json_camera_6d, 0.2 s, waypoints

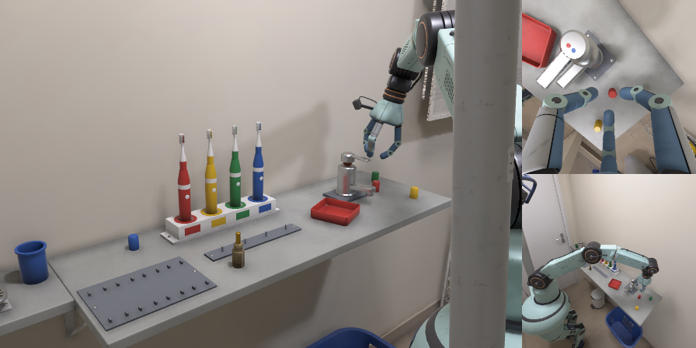R 322 -64 1296, -26 91 32, 56 -13 82, 37, tips 0 -27 147, 23 13 146, -23 13 147. Base. Camera 466, 1 -95 -31
{"arm": {"position": [0.322, -0.064, 1.296], "rotation": [-0.787, -0.390, 0.477, 0.561, -0.133, 0.817], "gripper": 0.037, "thumb": [0.000, -0.027, 0.147], "index": [0.023, 0.013, 0.146], "middle": [-0.023, 0.013, 0.147]}, "base": [0.000, 0.000, 0.000]}

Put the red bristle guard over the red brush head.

{"arm": {"position": [0.335, -0.031, 1.317], "rotation": [-0.774, -0.407, 0.484, 0.573, -0.128, 0.809], "gripper": 0.038, "thumb": [0.000, -0.027, 0.147], "index": [0.023, 0.013, 0.146], "middle": [-0.023, 0.013, 0.147]}, "base": [0.000, 0.000, 0.000]}
